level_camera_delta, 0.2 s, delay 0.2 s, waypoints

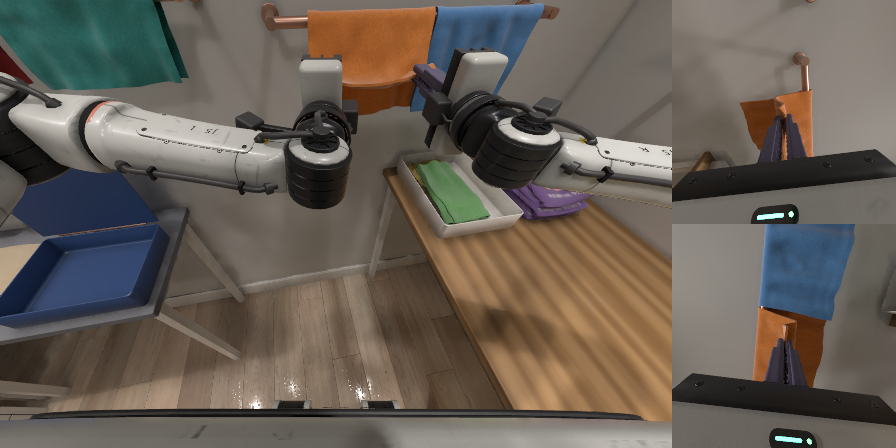R 155 140 474, -15 0 99, -1 100 0, 3. L -15 141 446, 1 0 100, 0 -100 0, 8. Base. Head 0 50. Camera 1279, 0 77 64, 100 0 0

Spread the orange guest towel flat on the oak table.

R504475467482502499497 L503475470482505499499 B500500500
